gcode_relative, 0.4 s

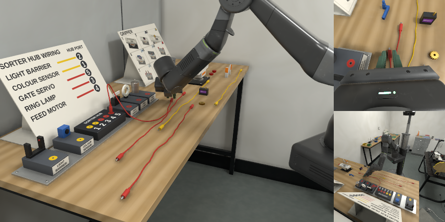R 724 198 32, 54 -46 -71, -65 -76 0, 18. Base. Camera -293 855 465, 78 -49 -39, -53 -85 0

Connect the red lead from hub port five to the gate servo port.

G91 G1 X3.2 Y-2.5 Z-14.7
